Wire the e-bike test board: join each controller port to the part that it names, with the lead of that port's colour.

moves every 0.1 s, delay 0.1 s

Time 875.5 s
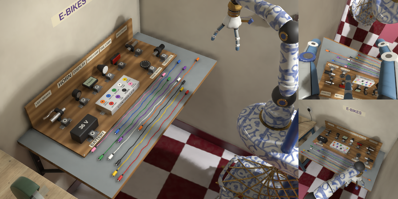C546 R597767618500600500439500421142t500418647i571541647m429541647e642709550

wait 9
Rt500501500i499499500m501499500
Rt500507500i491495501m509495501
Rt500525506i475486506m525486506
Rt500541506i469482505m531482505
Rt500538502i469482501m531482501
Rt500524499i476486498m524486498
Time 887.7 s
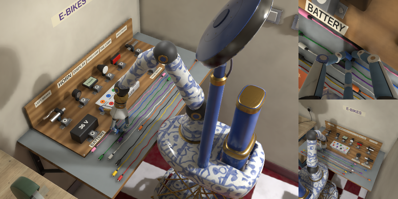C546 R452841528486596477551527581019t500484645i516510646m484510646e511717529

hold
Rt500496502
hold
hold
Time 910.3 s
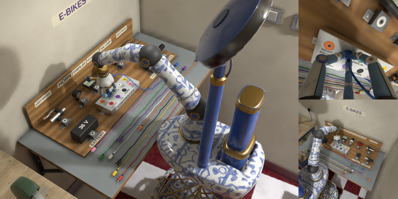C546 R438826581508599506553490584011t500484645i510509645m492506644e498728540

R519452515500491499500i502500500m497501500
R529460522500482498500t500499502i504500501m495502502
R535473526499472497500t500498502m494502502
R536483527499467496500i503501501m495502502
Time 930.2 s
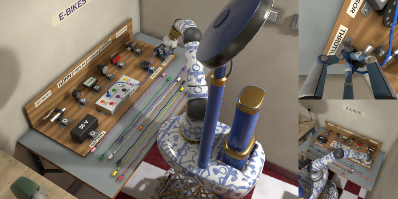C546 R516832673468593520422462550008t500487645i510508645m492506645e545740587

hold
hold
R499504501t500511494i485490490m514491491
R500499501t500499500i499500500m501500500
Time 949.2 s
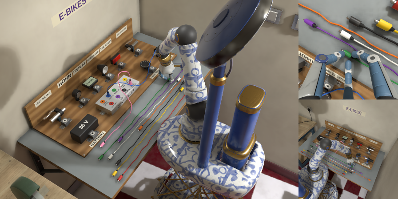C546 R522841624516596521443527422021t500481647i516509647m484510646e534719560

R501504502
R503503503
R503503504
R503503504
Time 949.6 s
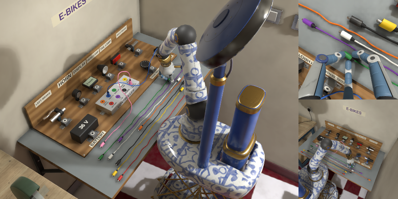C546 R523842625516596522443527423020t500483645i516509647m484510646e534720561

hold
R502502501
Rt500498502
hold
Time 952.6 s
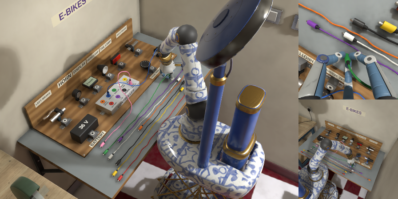C546 R523839625516596521443527422009t500484646i509505645m491506645e535719560

R494465494t500517491
R487458491
R480456488498500501500m515488489
R474458486495499503500i485490489
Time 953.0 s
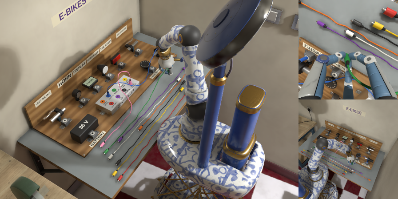C546 R519824622516596521443527422008t500484646i508504645m491506645e538713549

R468462485493499504500
R463467483492499504500
R459473483491499505500
R457478484490499506500
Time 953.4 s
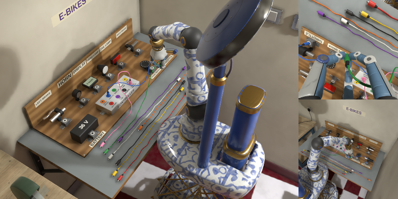C546 R505808615510599512443516420008t500484646i508504645m491506645e538712545

R454484484490498507500
R452489484490498507500
R451493485490499507500i486490490m514487489
R451498485490499507500
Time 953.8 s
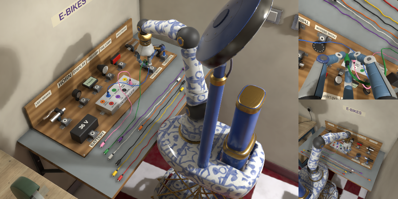C546 R484801608500600498444499417008t500484646i508504645m491505645e533715550

R451504485490499506500
R451509485491499506500
R453515485492499506500
R456521483493499506500
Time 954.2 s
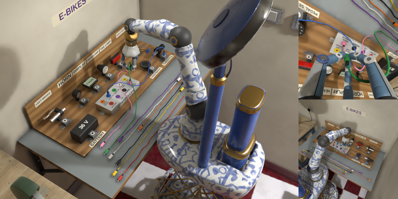C546 R463804601492598485446483418008t500484646i508504645m491505645e525721558

R461528483494499505500i482490488m518490488
R466534484496499504500
R475534487
R485528491
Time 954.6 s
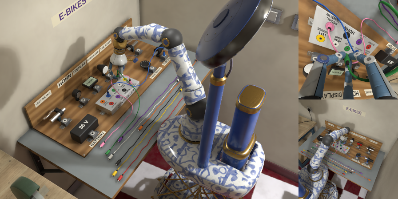C546 R447816594487596477448473419007t500484646i508504645m491506645e517728564

R494517495
R498507498
hold
hold
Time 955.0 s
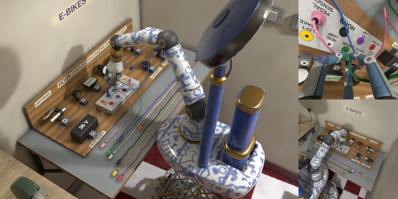C546 R444822592487596477448473419007t500484646i508504645m491506645e515729565

hold
hold
hold
R499503499503500498500
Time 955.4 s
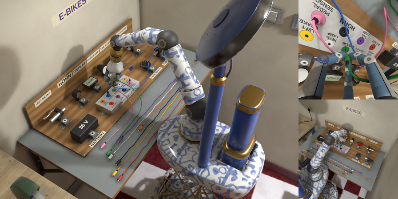C546 R444822592486596477448473419007t500484646i508504645m491506645e515729565

R499507498506500496500
R498509497508500494500
R499509498507500494500
R499508498505500496500
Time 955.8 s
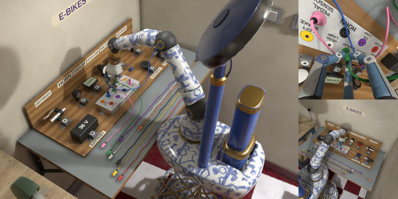C546 R444825592493599485447484417007t500484646i508504645m491506645e511729562

R500507499
R500506500
R499506500
R499505500
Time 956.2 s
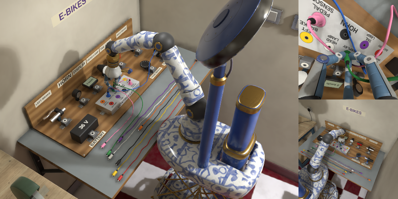C546 R444828592495599488446487417007t500484646i508504645m492506644e510730561

hold
hold
hold
R500507500t500519490i479488485m520487486
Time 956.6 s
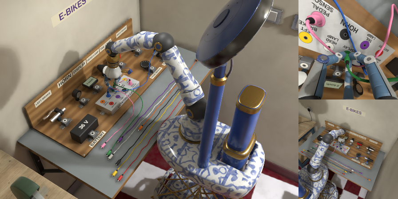C546 R444828592495599489446488417007t500484646i508504645m492506644e510730561

R499512500t500523487i475486480m524485481
R499515500t500524486i474485479m525484480
R499516499
R499516499
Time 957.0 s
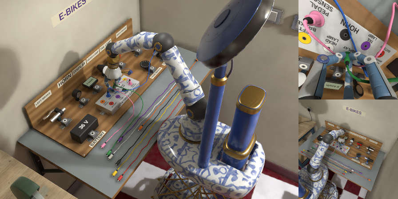C546 R444830592494599489446488416006t500486645i507505644m493507644e510730562

R499515499
hold
hold
hold
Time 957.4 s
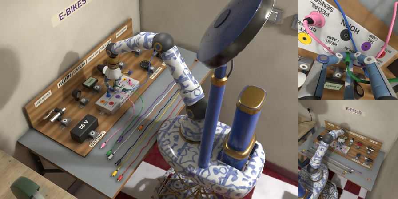C546 R444830592495599490446489416006t500486644i507506644m494508644e510730562

R500507500t500520489i477485482m521484483
R500501501t500511495i489492492m510490492
R501500501t500500501i503500501m497498501
Rt500497502i508503503m492501503
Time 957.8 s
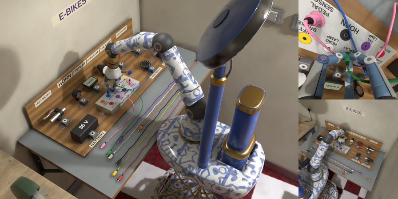C546 R444830592495599489446488416008t500485646i508506644m493508644e510730562

Rt500497502i509504503m491501503
R500501500t500496501i508503502m491501502
Ri505503501m493502502
Rt500496501m494503502
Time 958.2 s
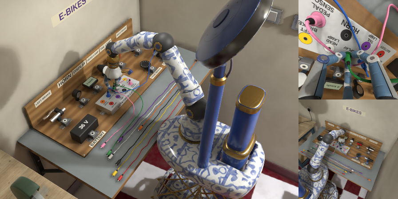C546 R444829592495599489446488416018t500484646i517510647m485506646e510730562

Rt500496501i502501500m495504502
Ri501500500
Rt500496502i500499500m496505502
R500501500499500500500t500496502i499499500m497506502
R500500501497500502500
R500499501495500504500t500495502i499499500m497506502
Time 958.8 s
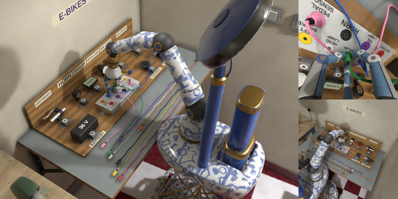C546 R444829592494599487447486417020t500483646i517509647m484507646e511730562

R501498502493500505500i499500500
R501498502492500506500i498500499
R500498502491500506500m497505502
R500497501491500506500t500498501i499500500
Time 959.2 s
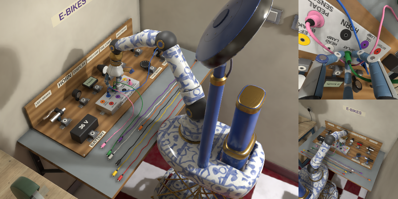C546 R444828592486596476448472419021t500481647i516509646m484508647e514731567

R500497501492500506500t500499500m498505501
R500498501494500504500m498505501
R500499501497500502500m498505501
Rt500499500
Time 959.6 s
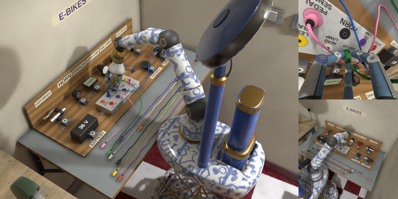C546 R444827593480593468450462422021t500481647i516509647m484510647e517733571

Rm498504501
Rt500499500
Rt500502500i497498500m501500501
Rt500505500i495497500m504497500
Rm505497500
Rt500505500i495497500m505496500
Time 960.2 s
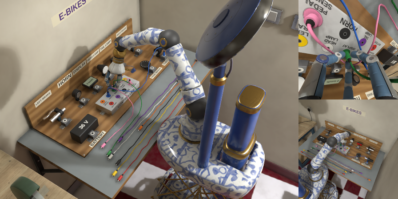C546 R444827593480593468450462422015t500484647i513507647m486508647e517733571

Rt500504498i494497497m505497497
Rt500511495i486492492m512493493
Rt500515493i481489488m518490489
Ri483490489m516491490
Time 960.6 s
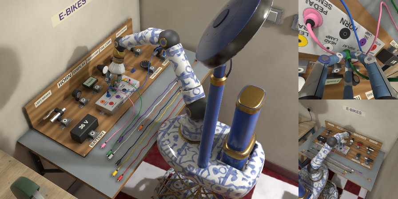C546 R444827593480593468450462422010t500486647i511506647m489506646e517733571

hold
hold
Rt500514493i482489489m517490490
Rt500516492i480488487m519489488
Rt500514493i482489489m517490490
Rt500516492i480488487m519489488
Rt500517491i478487485m521488486
Rt500518490i477487484m522487485
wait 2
R500502499t500520488i475485481m524486482
R500504499t500521488i474484480m525485481
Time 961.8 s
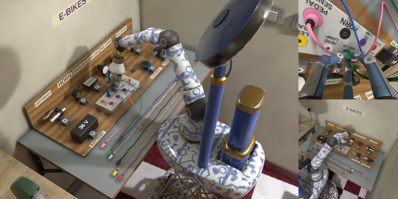C546 R444827593480593468450462422008t500487646i510506647m490506647e517733571

R499507499t500521488
R499510499t500522487i472483478m527484479
R499512498t500523486i471482477m528483478
R499513498
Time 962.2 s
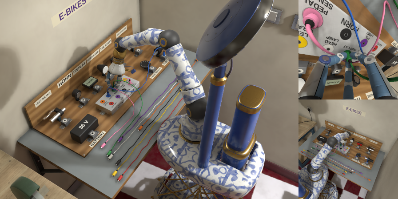C546 R444828593480593468450462422008t500489645i509508647m490507646e517733571

R499513498t500523486i470481475m529482476
Rm529481475
Ri470479474
hold
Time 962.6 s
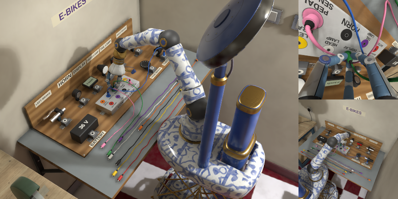C546 R444829593479593468450462422008t500490644i509509647m490508646e517733571

R499510498i471479475m529481476
R500505499t500515492i478484483m522485484
R500501500t500502499i494493494m507493495
R500500500t500493502i505499499m495500500
R501498501t500492502i506500500m494501500
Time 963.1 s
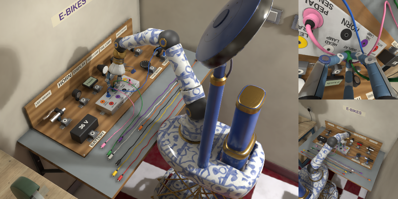C546 R444828593480593468450462422011t500487645i511509646m489508646e517733571

R503486503t500492502i506501500m494502500
R506471504500501500500m495502500
R508459499498508497500i501501500
R509456492496517493500t500501500m500500501
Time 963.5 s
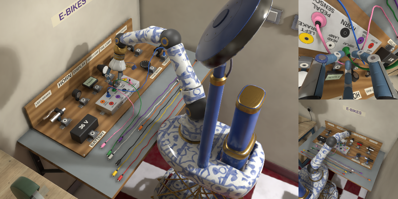C546 R446817594480593468446462425023t500480647i517509646m483509646e520729568

R508464483495525491500
R507475476495529490500
R506484472494531489500m501500500
R506490471494531489500
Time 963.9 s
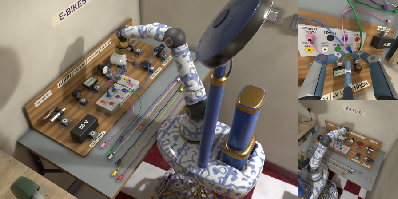C546 R450805584480593470415468457022t500481647i516510646m483509647e523720556

R505493471494531489500
R505495472494531489500
R504498473494531489500
R504499474495532489500
